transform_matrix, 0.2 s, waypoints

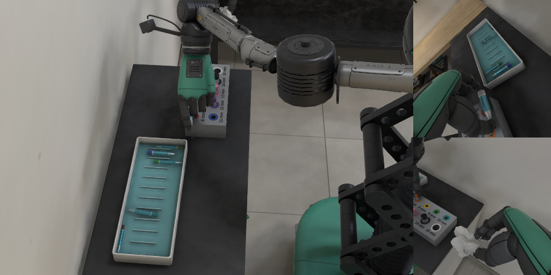R 499 -240 119, -7 36 -93, 97 23 1, 8, tips 12 29 125, 25 53 126, 7 51 127, -10 43 56, -22 42 51. L 535 46 60, -1 -2 -100, 10 -99 2, 37, tips 15 -12 124, 15 -82 125, 7 -45 63, -11 -42 56, -22 -41 51. Base. Camera 385 897 960, 9 -65 -75, -99 -13 0
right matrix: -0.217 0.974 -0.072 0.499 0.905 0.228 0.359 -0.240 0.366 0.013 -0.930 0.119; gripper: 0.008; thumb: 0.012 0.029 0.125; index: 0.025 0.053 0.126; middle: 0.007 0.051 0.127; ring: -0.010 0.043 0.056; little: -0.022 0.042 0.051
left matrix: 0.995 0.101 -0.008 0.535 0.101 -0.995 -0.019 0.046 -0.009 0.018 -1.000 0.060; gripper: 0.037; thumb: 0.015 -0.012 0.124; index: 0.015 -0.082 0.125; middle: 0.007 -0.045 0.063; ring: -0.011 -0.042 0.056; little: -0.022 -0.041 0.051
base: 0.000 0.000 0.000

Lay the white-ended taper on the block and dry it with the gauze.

right matrix: -0.217 0.974 -0.071 0.500 0.905 0.228 0.360 -0.240 0.366 0.014 -0.930 0.120; gripper: 0.000; thumb: 0.016 0.048 0.119; index: 0.022 0.046 0.123; middle: 0.005 0.040 0.121; ring: -0.010 0.043 0.055
left matrix: 0.995 0.101 -0.005 0.535 0.101 -0.995 -0.019 0.047 -0.007 0.018 -1.000 0.057; gripper: 0.022; thumb: 0.015 -0.022 0.123; index: 0.016 -0.073 0.124; ring: -0.011 -0.043 0.056; little: -0.021 -0.041 0.051
